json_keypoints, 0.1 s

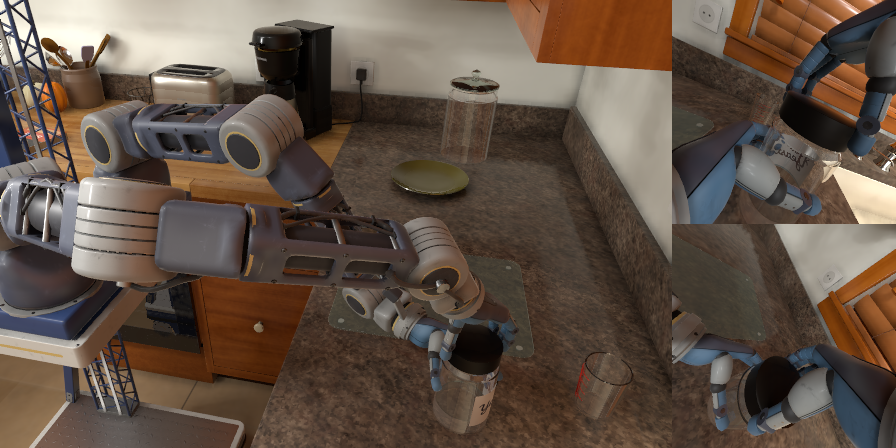R 875 -129 148, 0 0 -100, 80 59 0, 73, tips 13 -4 105, 18 81 105, 3 84 105, -11 78 102. L 878 -131 76, 37 -89 -26, -93 -38 0, 78, tips 12 7 104, 18 -86 105, 3 -82 106, -11 -83 103. Camera 785 -691 674, -16 84 -52, 98 20 2
{"right": {"points": [874.8, -128.9, 267.9, 837.4, -156.8, 147.9, 912.5, -101.2, 147.9], "thumb": [12.7, -3.8, 104.9], "index": [17.9, 81.0, 105.3], "middle": [3.4, 83.5, 105.0], "ring": [-10.8, 77.7, 102.1]}, "left": {"points": [834.4, -24.0, 107.1, 832.7, -149.8, 75.9, 923.7, -112.7, 76.1], "thumb": [12.1, 6.5, 103.6], "index": [17.5, -86.4, 104.8], "middle": [3.4, -82.4, 105.5], "ring": [-10.6, -83.0, 102.7]}}

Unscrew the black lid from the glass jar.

{"right": {"points": [874.1, -130.1, 266.6, 847.3, -159.0, 146.6, 901.1, -101.4, 146.6], "thumb": [12.2, 37.5, 103.1], "index": [17.4, 57.9, 105.4], "middle": [3.8, 66.2, 104.0], "ring": [-9.8, 70.7, 102.2]}, "left": {"points": [834.8, -24.7, 107.0, 831.8, -150.9, 75.7, 925.0, -113.1, 75.8], "thumb": [12.1, 9.5, 103.6], "index": [17.5, -88.4, 104.8], "middle": [3.4, -85.4, 105.5], "ring": [-10.6, -86.0, 102.7]}}
